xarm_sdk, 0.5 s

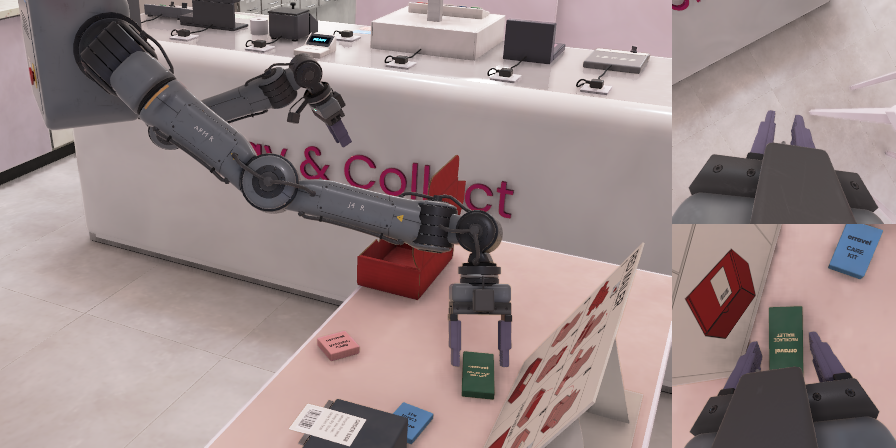R 484 -750 33, -21 -45 -87, -91 42 0, 69. L 625 104 121, 47 -1 -88, -1 -100 0, 26. Base. Camera -187 -1657 795, 37 82 -43, 91 -41 1
right.set_servo_cartesian([484.2, -749.6, 32.7, 179.9, -30.0, -114.6])
right.set_gripper_position(623)
left.set_servo_cartesian([625.1, 103.9, 121.1, -180.0, -28.1, -0.7])
left.set_gripper_position(235)
base.move(0.0, 0.0, 0.0)

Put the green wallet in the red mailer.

right.set_servo_cartesian([484.9, -749.8, 19.0, 180.1, -30.0, -114.5])
right.set_gripper_position(596)
left.set_servo_cartesian([625.4, 104.1, 121.3, -180.0, -28.1, -0.7])
base.move(0.0, 0.1, 0.0)
